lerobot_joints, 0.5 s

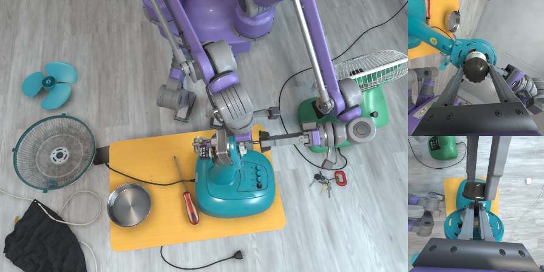R joints -37 31 88 7 73 110, 451 244 726, -6 27 -96, 97 23 0, 8. L joints 38 30 120 77 110 -168, 441 287 740, 22 -94 -27, 54 -11 83, 61. Torso joints 63. Camera 810 194 1548, -39 -9 -92, -22 97 0
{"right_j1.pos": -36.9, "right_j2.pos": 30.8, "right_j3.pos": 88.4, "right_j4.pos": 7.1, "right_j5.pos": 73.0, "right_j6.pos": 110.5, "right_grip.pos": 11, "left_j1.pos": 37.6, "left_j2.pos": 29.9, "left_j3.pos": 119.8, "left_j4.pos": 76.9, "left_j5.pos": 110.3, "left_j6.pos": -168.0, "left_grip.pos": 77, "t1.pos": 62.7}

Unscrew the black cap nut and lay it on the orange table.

{"right_j1.pos": -37.0, "right_j2.pos": 30.7, "right_j3.pos": 88.3, "right_j4.pos": 7.0, "right_j5.pos": 73.1, "right_j6.pos": 110.6, "right_grip.pos": 0, "left_j1.pos": 37.6, "left_j2.pos": 29.7, "left_j3.pos": 119.8, "left_j4.pos": 76.8, "left_j5.pos": 110.1, "left_j6.pos": -150.3, "left_grip.pos": 64, "t1.pos": 62.7}
